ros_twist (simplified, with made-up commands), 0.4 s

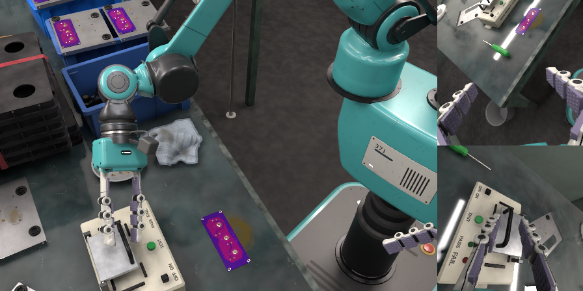R 684 -243 900, 51 60 -62, 86 -30 42, 35. L 457 123 934, 48 -58 -66, -86 -45 -24, 116. Camera 861 157 1568, -48 -47 -74, -71 71 1

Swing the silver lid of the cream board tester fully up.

right_twist: {linear: {x: 0.001, y: -0.001, z: 0.003}, angular: {x: 0.00, y: 0.00, z: 0.00}}
right_gripper: {position: 0.000}
left_twist: {linear: {x: 0.000, y: 0.000, z: 0.000}, angular: {x: 0.00, y: 0.00, z: 0.00}}
left_gripper: {position: 0.116}
